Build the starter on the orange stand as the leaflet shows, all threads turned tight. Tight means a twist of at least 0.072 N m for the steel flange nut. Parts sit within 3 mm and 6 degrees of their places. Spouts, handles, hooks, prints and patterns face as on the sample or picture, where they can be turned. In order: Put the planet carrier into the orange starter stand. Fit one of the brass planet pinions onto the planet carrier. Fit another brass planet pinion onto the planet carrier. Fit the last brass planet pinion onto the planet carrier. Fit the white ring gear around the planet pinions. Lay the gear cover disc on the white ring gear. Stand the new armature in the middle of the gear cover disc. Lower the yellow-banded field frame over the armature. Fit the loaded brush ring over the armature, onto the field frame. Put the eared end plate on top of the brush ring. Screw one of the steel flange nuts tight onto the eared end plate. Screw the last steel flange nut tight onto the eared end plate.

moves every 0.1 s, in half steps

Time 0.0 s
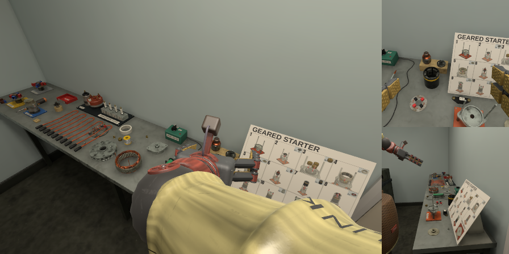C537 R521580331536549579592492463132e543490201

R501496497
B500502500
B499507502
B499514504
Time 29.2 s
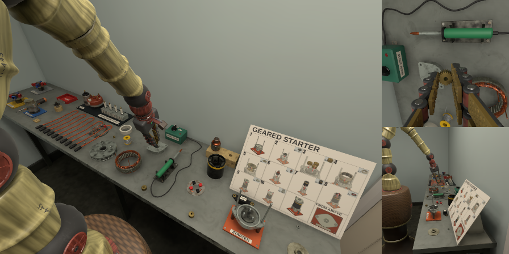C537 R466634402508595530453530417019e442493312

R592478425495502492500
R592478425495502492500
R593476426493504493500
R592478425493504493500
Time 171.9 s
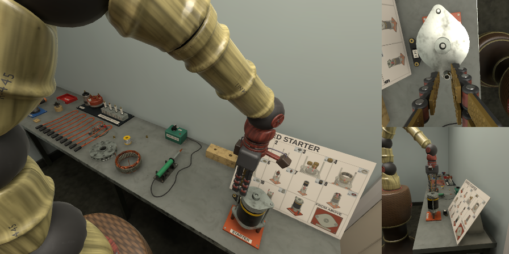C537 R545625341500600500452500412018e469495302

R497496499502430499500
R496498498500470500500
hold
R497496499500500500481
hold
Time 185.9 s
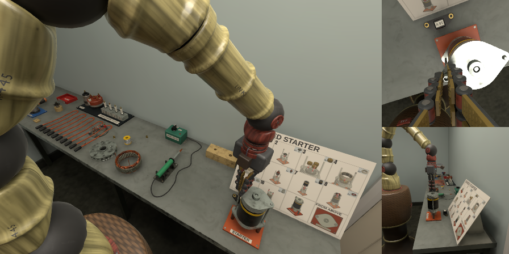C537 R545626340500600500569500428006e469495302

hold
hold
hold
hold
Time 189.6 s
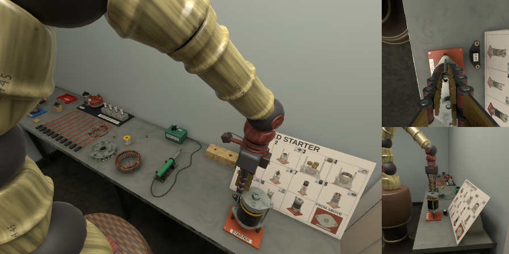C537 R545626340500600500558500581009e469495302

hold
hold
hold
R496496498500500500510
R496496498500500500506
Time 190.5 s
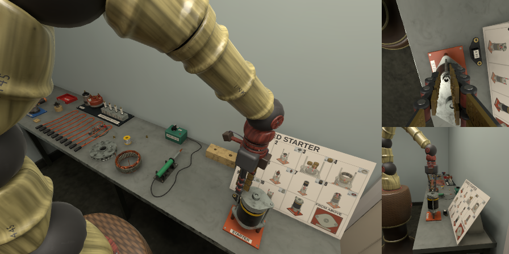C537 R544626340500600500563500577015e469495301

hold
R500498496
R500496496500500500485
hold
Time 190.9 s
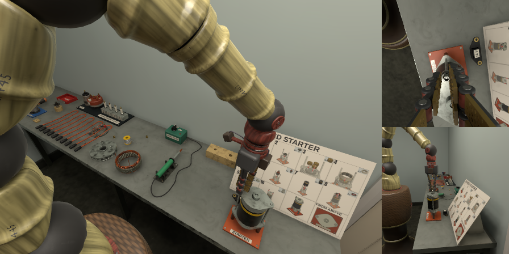C537 R545626339500600500563500577009e469495301

hold
hold
hold
hold
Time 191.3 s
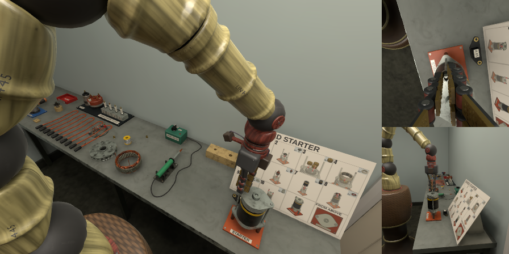C537 R545626339500600500563500577006e469495301

hold
hold
R497498499500520500500
R497498499500542500500
R497498499500552500500
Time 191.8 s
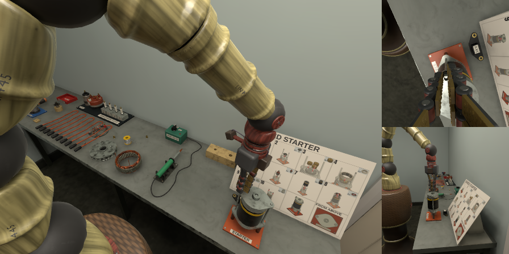C537 R545626339500600500576500564006e469495302

R497498499500554500500
R497498499500554500500
R497496499500554500500
R497496499500552500500
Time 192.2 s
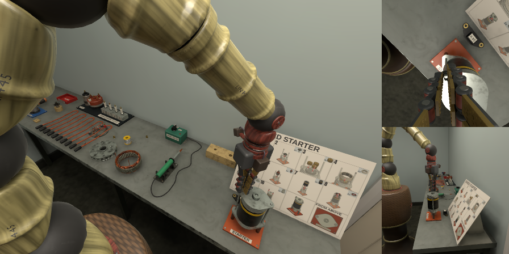C537 R545626340499600500595500532006e469495301

R497496499500552500500
R497496499500552500500
R497496499500552500500
R497496499500540500500
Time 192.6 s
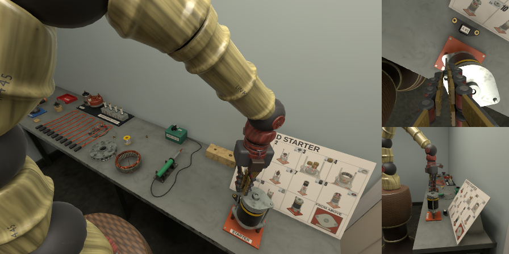C537 R545626340499600500600501501006e469495301

R497496499500526500500
R497496499500518500500
R497496499500496500500
hold
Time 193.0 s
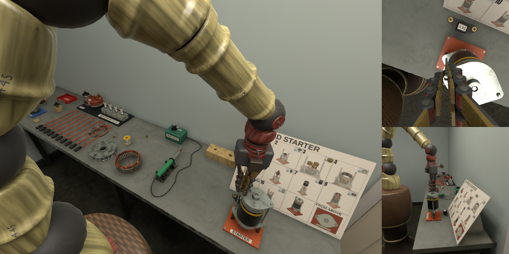C537 R545626340499600501600501491006e469495302

hold
hold
hold
R497496499500522500500
R497496499500542500500
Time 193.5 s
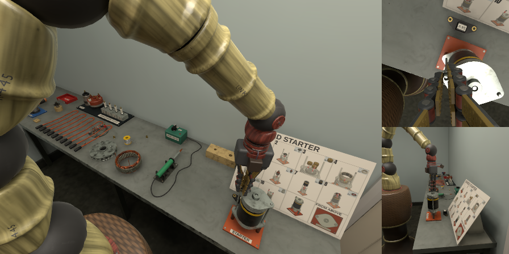C537 R545626340499600500599501483006e469495302

R497496499500554500500
R497496499500554500500
R497496499500486500500
hold
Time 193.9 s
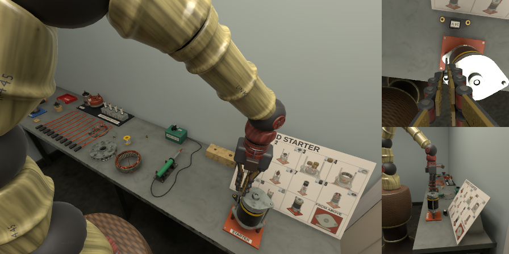C537 R545626340499600501596501473006e469495302

hold
hold
hold
R497496499500500500512
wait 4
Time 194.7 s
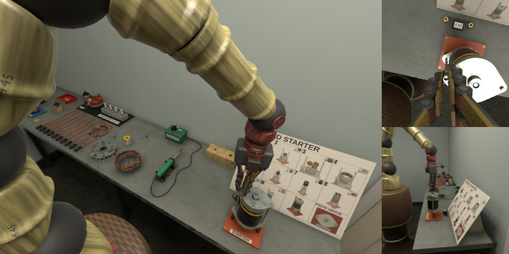C537 R545626340499600500597501476006e469495302

hold
hold
hold
R497492499
R497476499
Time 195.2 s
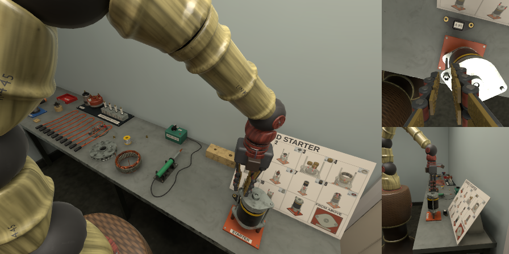C537 R545626340499600500597501476018e469495302

R494456502502498496500
R483436506503488491500
R466434514506478487500
R456450524508470483500
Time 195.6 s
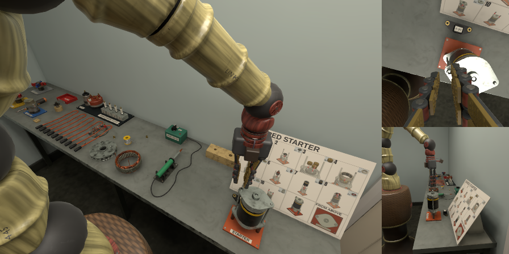C537 R542615341504600503598496483018e460492298

R451476527508466483500
R451496527506464484500
R452502529506464484500
R451506527506466484500
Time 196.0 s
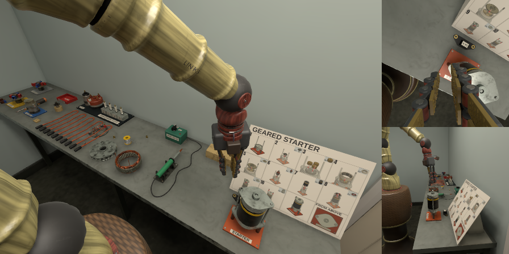C537 R532613347515598510599484507018e447490293

R448506526506464484500
R448506526505464485500
R448506526502462489500
R446508527498462494500
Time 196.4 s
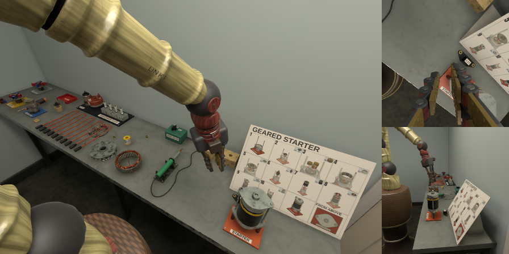C537 R522615353522596517591474531018e439489288

R445508528497462495500
R446506530495460496500
R443508529494460499500
R443508529494460499500
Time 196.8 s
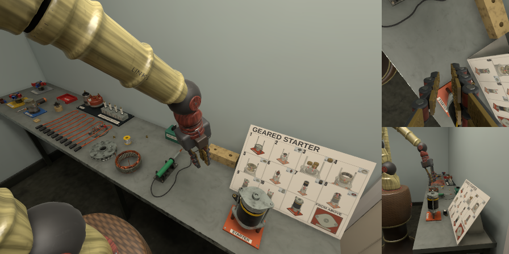C537 R511617359520596519579472555018e436490286

R443508527494460499500
R443508527496460498500
R445508528496460498500
R445508528496460498500
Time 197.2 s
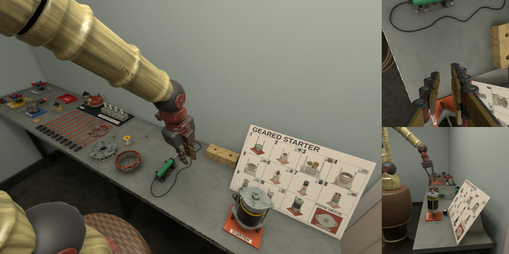C537 R499619365517596521560473576018e436490285

R445508528496460498500
R443508529496460498500
R443508529498460497500
R445508528498460497500
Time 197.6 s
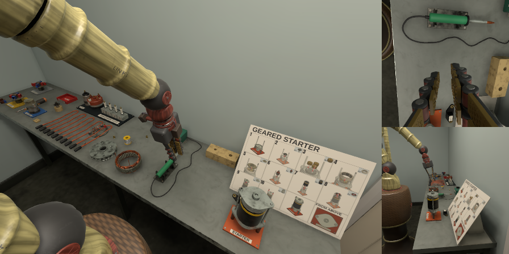C537 R487621372514597522535474590018e436490285

R443508527498460497500
R445506528498460497500
R445506528498460497503
R445508528500460496500
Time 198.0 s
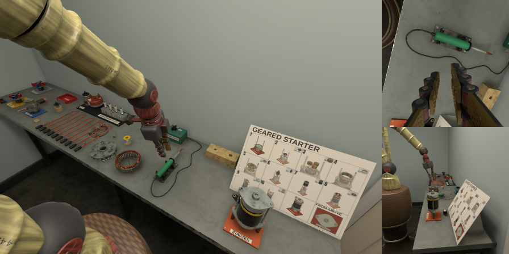C537 R476623378511597523508476597018e437490287

R445508528500460496500
R445508528500460496500
R445506528500460496500
R445508528500460496500
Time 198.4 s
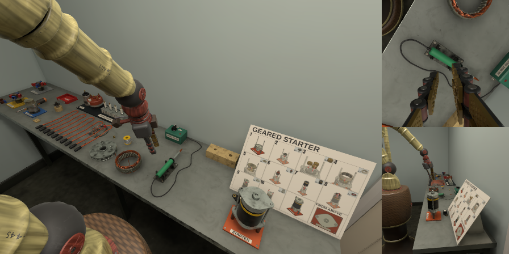C537 R464625384509596525480477595021e437491290

R445508528501460497500
R446508530502460496500
R446506530501460494500
R445506528501460494500
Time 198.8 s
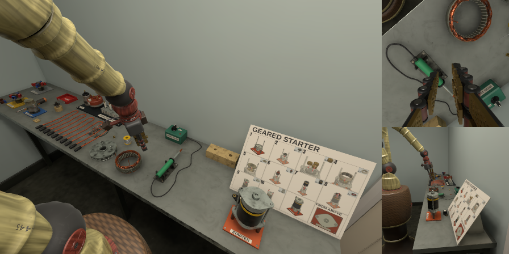C537 R453628390506596527453478586021e437491294

R445508528501460494500
R445508528501460494500
R445508528501460494500
R445508528501462494500
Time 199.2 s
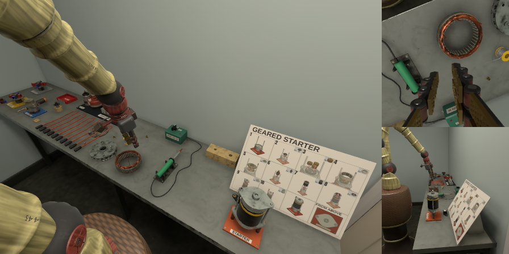C537 R442630396503596528430481569021e437492300

R445506528503462493500
R445506528503460493500
R445506528503460493500
R445508528503460493500
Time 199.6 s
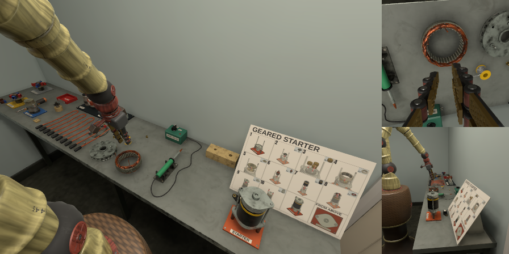C537 R430632403500595530413485547021e435493306

R445508528503460493500
R445506528503460493500
R445506528503460493500
R445506528503460493500
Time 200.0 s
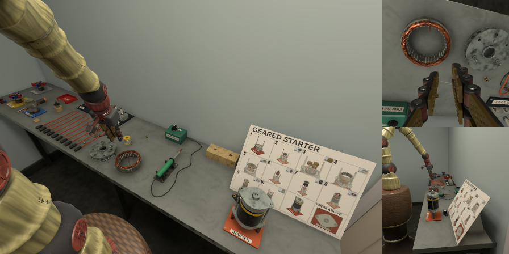C537 R419634409497595530403490521021e432495313

R443508527503462493500
R445506528505462492500
R446506527505462492500
R446506527505460492500
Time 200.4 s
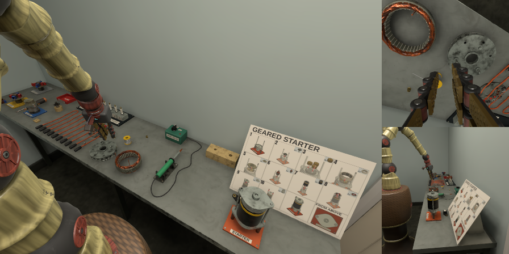C537 R407636415494595531400496494021e428498320

R445506528505460492500
R443506527505460492500
R445506528506462491500
R443508527505462490500
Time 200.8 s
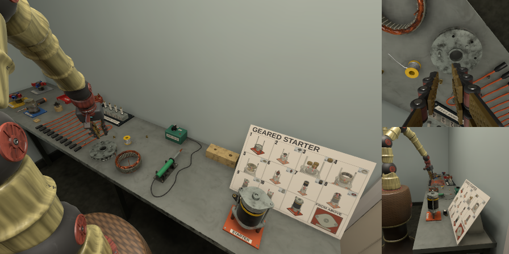C537 R396638421492594532406503467021e424500326

R445508528505462490500
R445506528505460492500
R446506527505460492500
R446506527506462491500
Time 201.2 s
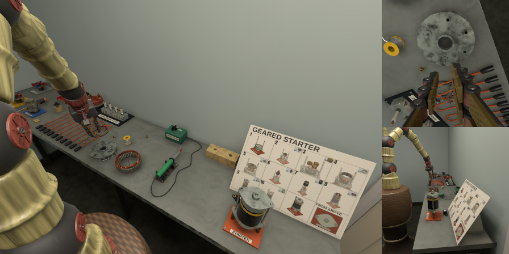C537 R384640428489594532419510443021e419504333

R446506527505462490500
R443506527502462489500
R446506527498462489500
R448508526495464489500
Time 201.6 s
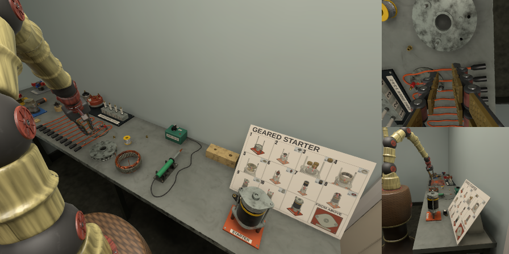C537 R373642433489595530438517424021e413508339

R452510526492464488503
R453512523487466487500
R454520520482466487500
R456528521480468487500
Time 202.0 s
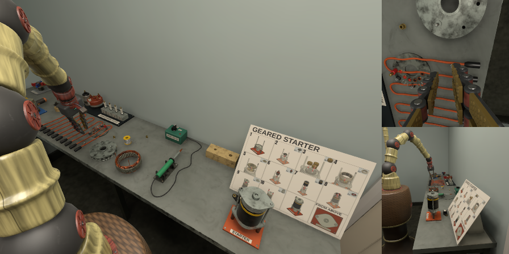C537 R363646439492598519460514409021e406516349

R461542518480470487500
R466558514480476487500
R475568509481480489500
R486562504487488494500
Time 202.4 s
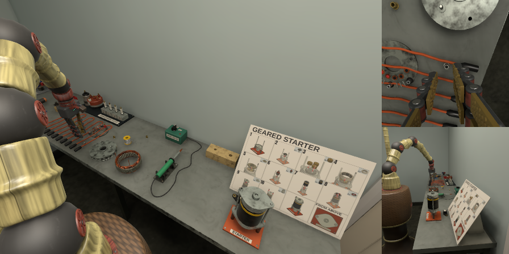C537 R356657442499600503478502402024e397530362

R496542500493496497500
R501516497
hold
R501496497501500502500
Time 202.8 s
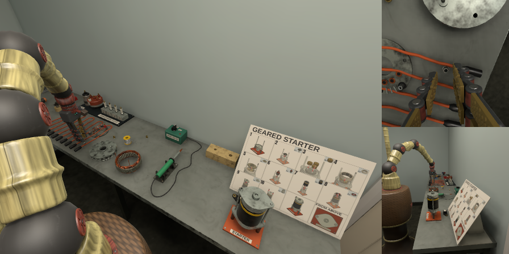C537 R355663443501600499480500402024e395535365

hold
hold
hold
hold
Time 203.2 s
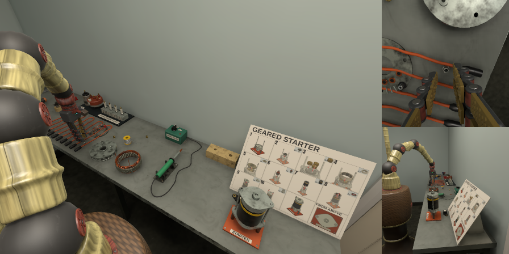C537 R355663443500600499480500402024e395535365

hold
R503494493
hold
hold
hold
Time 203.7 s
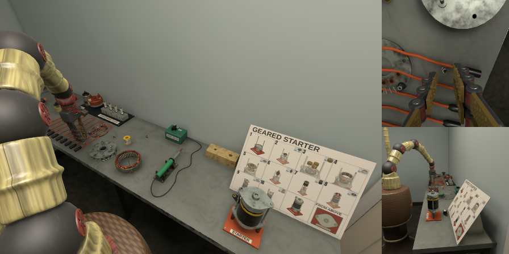C537 R355663442500600500480500402024e395535365

R502510499500506500494
R502524499502510499492
R501532497502510499500
R499528498503506501500
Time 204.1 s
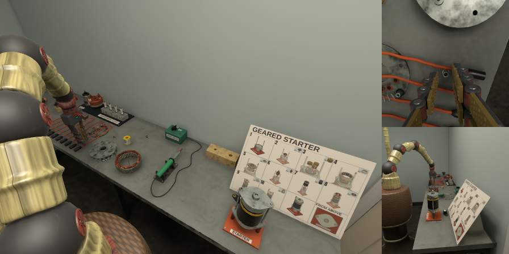C537 R355668443501600500474500403019e395537366

R501516497501504502500
hold
hold
hold
hold
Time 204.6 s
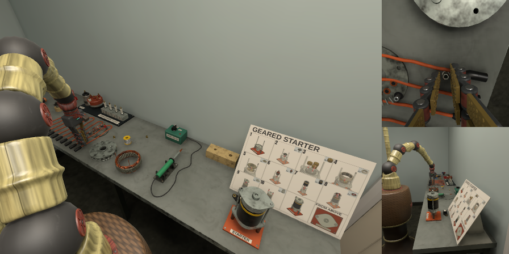C537 R355670443500600500473500404016e395538367

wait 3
R501500497
R501502497
R501504497
R501502497
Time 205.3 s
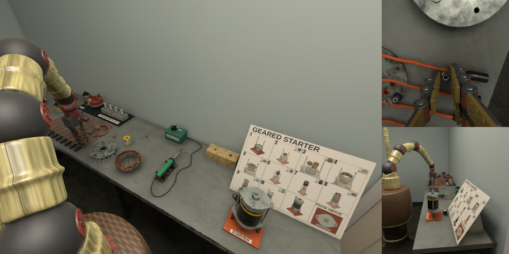C537 R355671443500600500473500404016e394539367

hold
hold
hold
R501496497500500500483
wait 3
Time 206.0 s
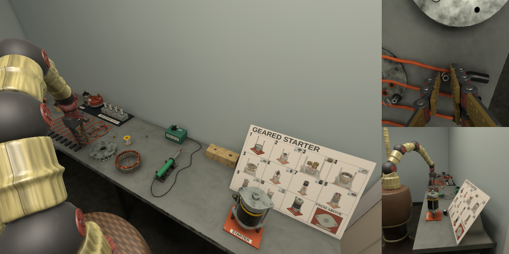C537 R355672443500600500473500404016e394539367

hold
hold
hold
hold
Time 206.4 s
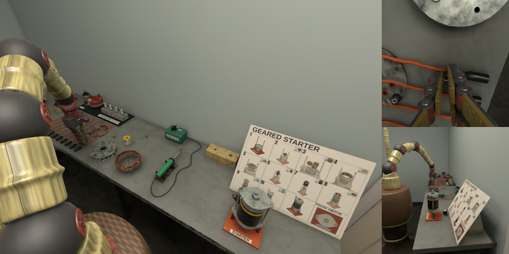C537 R355672443500600500473500404007e394539367

hold
hold
R499494498
R499490498
R499476498
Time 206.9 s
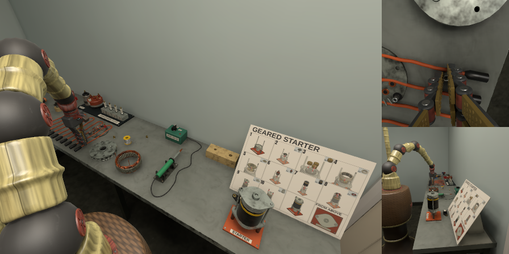C537 R355671443500600500473500404006e394539367

R501456497503500501500
R508428495512500504500
R519406488523498509500
R535402480529498512500
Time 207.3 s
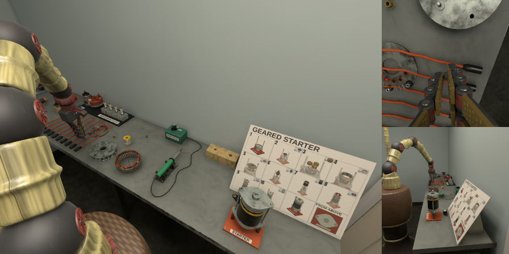C537 R357657442495599511474509404006e398528360

R548410471533498514500
R568430461531498511500
R582444454529498508500
R594460447517498501500
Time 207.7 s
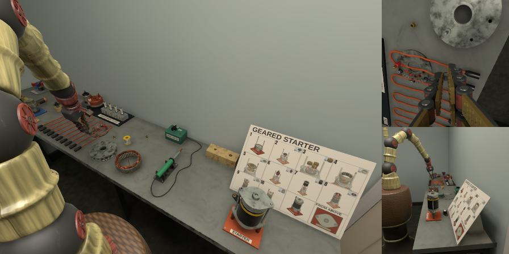C537 R372644434488594532473528408006e411511342

R600470441507498496500
R604476440499496491500
R604478440499496491500
R604478440496498491500
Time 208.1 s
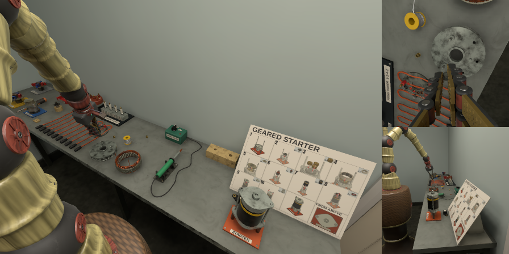C537 R392639423491594533477530408006e421502329

R605478438496498491500
R604476440496498491500
R604478440496498491500
R604478440495498489500
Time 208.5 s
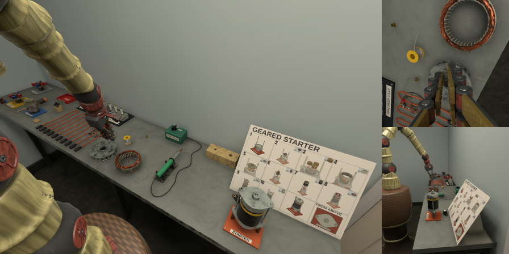C537 R413635411495595532480530407006e430497317

R604478440495498489500
R604476440495498489500
R606476439496498491500
R606478439495498489500
